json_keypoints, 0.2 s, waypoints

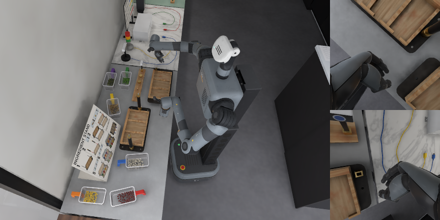R 282 -653 96, -52 48 -71, 20 -73 -65, 20, tips 17 29 124, 25 65 125, 6 65 124, -13 40 67. L 318 -161 71, -27 -71 -65, -27 -59 76, 20, tips 17 -29 124, 25 -65 125, 6 -65 125, -13 -40 67. Base. Camera 488 742 1462, -10 -54 -84, -99 12 5
{"right": {"points": [344.4, -710.7, 180.4, 278.5, -638.0, 108.5, 286.5, -667.2, 82.7], "thumb": [16.5, 28.8, 123.7], "index": [25.2, 65.1, 124.7], "middle": [5.6, 65.0, 124.3], "ring": [-13.1, 40.3, 66.6]}, "left": {"points": [350.7, -75.3, 148.5, 312.9, -172.4, 85.7, 323.7, -149.1, 55.7], "thumb": [16.6, -28.7, 123.6], "index": [25.1, -64.8, 124.9], "middle": [5.6, -64.5, 124.6], "ring": [-13.1, -40.2, 66.7]}, "base": [0.0, 0.0, 0.000]}

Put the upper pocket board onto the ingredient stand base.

{"right": {"points": [333.5, -730.0, 171.2, 282.0, -645.3, 100.6, 286.6, -674.6, 73.6], "thumb": [16.5, 28.4, 123.2], "index": [25.1, 65.0, 124.5], "middle": [5.6, 65.2, 124.4], "ring": [-13.1, 40.2, 65.9]}, "left": {"points": [356.0, -79.4, 137.6, 321.6, -177.9, 75.0, 331.5, -153.7, 44.3], "thumb": [16.5, -27.6, 123.8], "index": [24.8, -65.1, 125.1], "middle": [5.6, -65.0, 124.8], "ring": [-13.1, -40.2, 66.8]}}
